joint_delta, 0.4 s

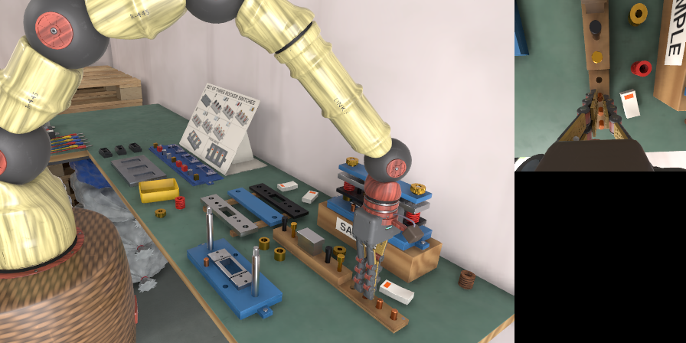R joints 12 34 28 76 0 41 -118, 672 -136 45, 0 0 -100, 96 28 0, 10. Torso joints 303. Base. Camera 248 -696 570, 28 88 -38, 96 -29 2

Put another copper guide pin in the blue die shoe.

R495461497524500517505491 B500500500
